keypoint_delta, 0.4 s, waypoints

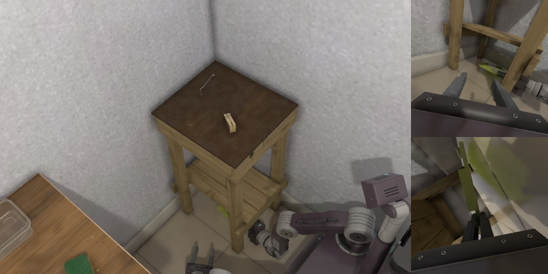R 21 1986 1103, -65 18 74, -11 94 -33, 7. L -144 1865 885, 16 31 94, 99 0 -17, 60. Camera 2053, -6 77 63, 100 8 0

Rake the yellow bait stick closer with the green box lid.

R498500482491504491493495494
